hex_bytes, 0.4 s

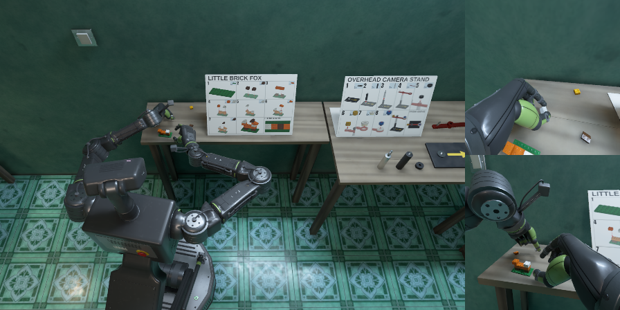R -267 1259 942, -61 64 46, 17 -46 87, 16, tips 15 25 124, 15 69 125, 6 44 74, -10 40 66, -22 39 60. L -304 1280 1070, 43 86 26, 49 2 -87, 5, tips 15 -32 124, 16 -58 125, 7 -44 65, -10 -42 58, -21 -41 52. Base. Camera 2108, 0 84 55, 100 0 0

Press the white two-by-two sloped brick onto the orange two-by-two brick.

8929E59E97EC8057E7D578008008008008008008008008008008008008008008006039185FD643814B26FE780C7DE7FE80181C7FA8017F37FD800800800800800800800800800
